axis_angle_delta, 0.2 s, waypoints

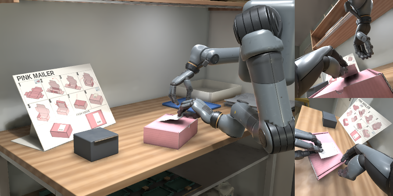R 435 -158 929, -17 6 -98, 82 56 -11, 26, tips 17 26 123, 25 68 125, 6 68 124, -15 69 121. L 383 -62 910, 89 -16 -42, -44 -14 -88, 0, tips 17 -39 123, 24 -50 125, 6 -53 124, -13 -48 120. Base. Camera -160 1202 1292, 48 -85 -23, -87 -49 1

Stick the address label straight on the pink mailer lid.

right position: 0.0 0.0 0.0; gripper: 2.6; thumb: 0.0 0.0 0.0; index: 0.0 0.0 0.0; middle: 0.0 0.1 0.0; ring: 0.0 0.0 0.0
left position: -0.4 -0.1 -1.2; rotation: 0.57 0.73 -0.39 0.1; thumb: 0.3 -1.4 -0.5; index: -0.1 1.0 -0.4; middle: 0.0 0.5 -0.3; ring: 0.0 0.0 0.0
base: 0.0 0.0 0.0
